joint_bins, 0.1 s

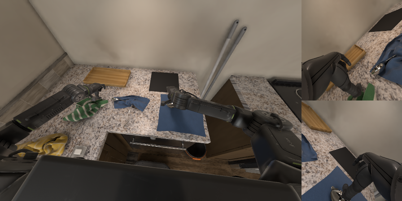R joints 57 38 -83 113 11 -68 74, 534 -63 1032, 26 5 -96, 95 18 26, 40, tips 13 4 97, 13 76 101, 5 37 62, -8 33 55, -18 33 51. L joints 9 68 -24 104 45 -35 26, 526 374 1019, 22 -3 -97, -97 13 -22, 38, tips 13 -4 100, 13 -73 99, 5 -37 62, -9 -34 56, -18 -33 50. Torso joints 880. Base. Head 6 54. Camera 126 9 1540, 58 6 -81, 10 -100 0

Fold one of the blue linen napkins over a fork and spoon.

130 123 125 123 132 129 127 110 128 129 127 128 126 126 128 128 128 128 128 128 128 128 128 131 124 126 127 127 124 127 115 128 126 126 128 129 126 128 128 128 128 128 128 128 128 128 128 128 128 128 128 128
